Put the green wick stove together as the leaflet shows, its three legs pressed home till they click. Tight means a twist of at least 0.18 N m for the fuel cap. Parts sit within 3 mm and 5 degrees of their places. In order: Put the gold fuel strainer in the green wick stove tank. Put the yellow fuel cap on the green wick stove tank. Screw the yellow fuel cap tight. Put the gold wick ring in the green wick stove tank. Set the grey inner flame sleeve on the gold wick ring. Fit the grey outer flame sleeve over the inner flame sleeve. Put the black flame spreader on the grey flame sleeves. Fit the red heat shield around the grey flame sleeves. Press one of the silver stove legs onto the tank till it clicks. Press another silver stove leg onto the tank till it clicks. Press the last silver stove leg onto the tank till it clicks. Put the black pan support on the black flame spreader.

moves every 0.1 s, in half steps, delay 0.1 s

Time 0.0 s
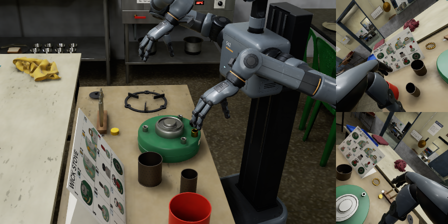C530 R495648621500600500407500463096t517487622i529606624m506607625r482607621e497628714 L541663527501600501592499538096t517513622i529394623m506393625r482393621e649644535

hold
R495500511
R488500525
R476500547
R464500568
R454500586
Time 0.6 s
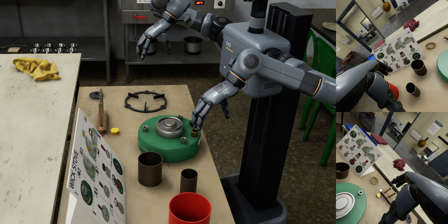C530 R491648628500600500407500462096t517487622i529606624m506607625r482607621e499629720 L541663526501600501592499538096t517513622i529394623m506393625r482393621e649644535

R447500601
R443500608
R444500610
R442500611502500499500
R441500610
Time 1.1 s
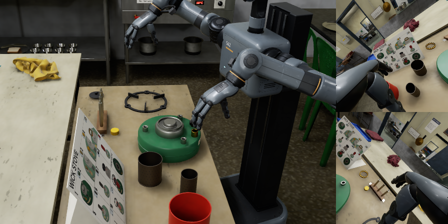C530 R477648656500600499407499462096t517487622i529606623m506607625r482607621e514630747 L541663527501600501592499538096t517513622i529394623m506393625r482393621e649644535

R443500606
R447500601
R454500586
R462500572
R471500553
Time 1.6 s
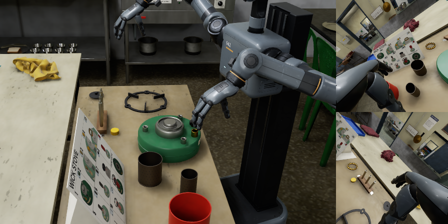C530 R463648683500600500407500462096t517487622i529606623m506607625r482607621e537622760 L541663527501600501592499538096t517513622i529394623m506393625r482393621e649644535

R480500538
R487500521
R496500508
hold
hold
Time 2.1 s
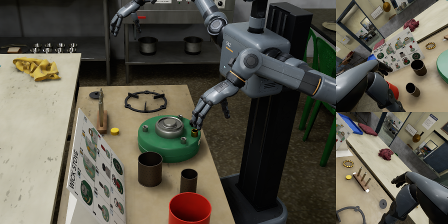C530 R459648690500600500407500462096t517487622i529606623m506607625r482607621e543619761 L541663527501600501592499538096t517513622i529394623m506393625r482393621e649644535

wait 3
L501502497503502501500
L501504494504504499500e499510498
L501506494504506499500e495518496
L500506493506506501500
R500500500 L498510494508508502500e494526494
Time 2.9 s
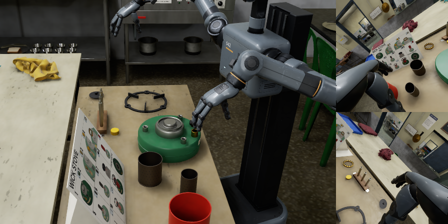C530 R459648690500600500407500462096t517487622i529606623m506607625r482607621e542619761 L541664526501600503593498536096t517513622i529394623m506393625r482393621e648646535

L497512495510512501500e488534493
L493514497511514502500e486536493
L490516499512516504500e484538494
L485516503515520504500e478536493
Re498500501 L480518509515524504500e472538490
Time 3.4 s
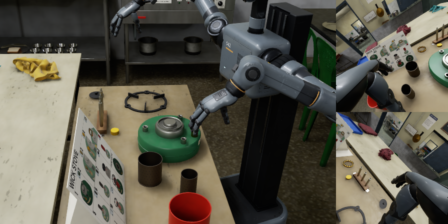C530 R459648690500600500407500462096t517487622i529606623m506607625r482607621e543619761 L539667525500599513597497525096t517513622i529394623m506393625r482393621e645655533

L473520518513528505500e464546490
L466520525514532507500e456544489
L459518532516536509500e449540489
L453516541517540510500e440542490
L448510552515544512500e434538491
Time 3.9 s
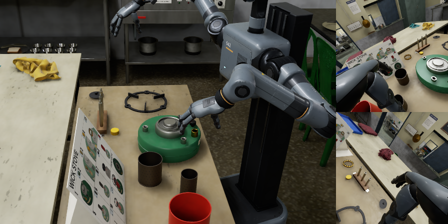C530 R459648690500600500407500462096t517487622i529606623m506607625r482607621e542619761 L531673532500596527600501496096t517513622i529394623m506393625r482393621e634665530

L443506562513548515500e425532493
L438502573511550517500
L438496583511554517500
L438490595510558518500e403508500
L442484600506558520500e402502506
